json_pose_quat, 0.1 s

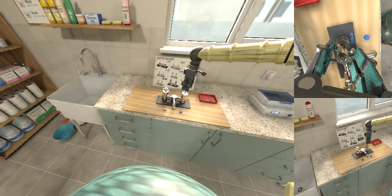R 776 -187 189, -1 0 -100, -85 52 0, 46. Base. Camera 133 13 612, 74 12 -66, 16 -99 0
{"arm": {"position": [0.776, -0.187, 0.189], "rotation": [0.003, 0.488, -0.873, 0.000], "gripper": 0.046}, "base": [0.000, 0.000, 0.000]}

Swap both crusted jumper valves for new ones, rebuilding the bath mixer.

{"arm": {"position": [0.776, -0.188, 0.177], "rotation": [0.003, 0.457, -0.889, 0.000], "gripper": 0.036}}
